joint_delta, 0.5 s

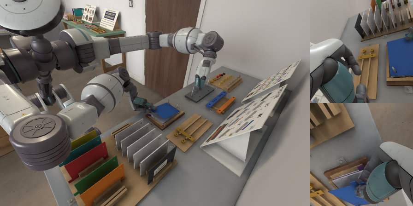R joints 123 1 -96 120 -136 85 100, 566 298 50, 87 44 -22, -25 1 -97, 0, tips 21 46 153, 26 66 155, 9 56 79. L joints 130 75 -81 87 120 -80 -54, 713 488 161, 0 0 -100, -38 93 0, 12, tips 24 -35 133, 26 -81 135, 8 -54 93. Torso joints 274. Base. Camera 948 -196 584, -47 63 -62, 77 64 6

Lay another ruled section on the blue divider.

R507505546457648499439506t500491500i498510499m500498511 L501500501500500499501499t500500500i500500500m500499499 T499 B500500500
